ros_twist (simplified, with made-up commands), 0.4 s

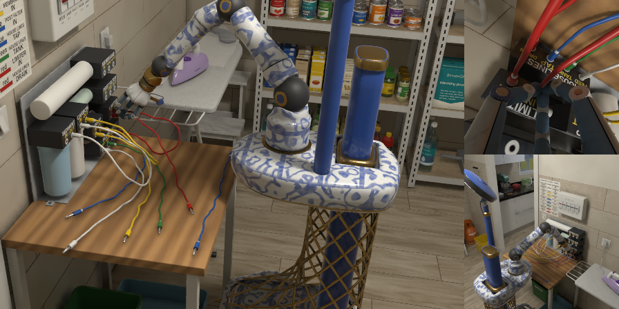R 664 -141 135, 61 -1 -79, -1 100 -2, 0, tips 0 -8 143, 8 2 143, -2 3 141. Base. Camera -39 1747 1075, 14 -87 -48, -98 -18 4

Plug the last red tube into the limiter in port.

twist: {linear: {x: -0.011, y: -0.001, z: 0.001}, angular: {x: 0.00, y: 0.00, z: 0.00}}
gripper: {position: 0.015}
thumb: {thumb_x: 0.000, thumb_y: 0.000, thumb_z: 0.000}
index: {index_x: 0.000, index_y: 0.000, index_z: 0.000}
middle: {middle_x: 0.000, middle_y: 0.000, middle_z: 0.000}
cmd_vel: {linear: {x: 0.000, y: 0.000}, angular: {z: 0.000}}
